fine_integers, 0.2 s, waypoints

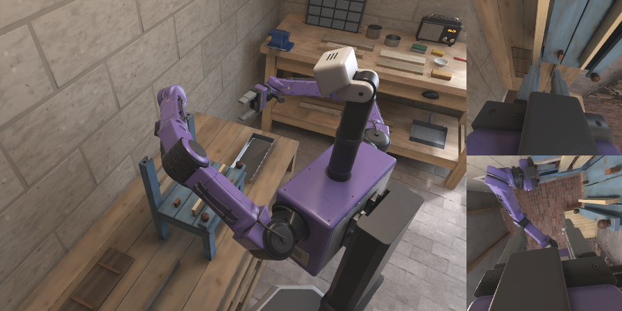R 528 -124 410, -9 100 0, 0 0 -100, 66. L 560 205 363, -11 29 -95, -94 -35 0, 28. Base. Camera -212 657 1196, 51 -51 -69, -70 -71 0
52764,-12391,40985,-15690,-735,724,6620,56045,20468,36342,-24125,16783,3798,2811,0,0,0

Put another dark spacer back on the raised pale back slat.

52752,-12399,40995,-15691,-733,720,6620,55232,16376,35680,-25336,17642,1293,2811,-21,-1,2
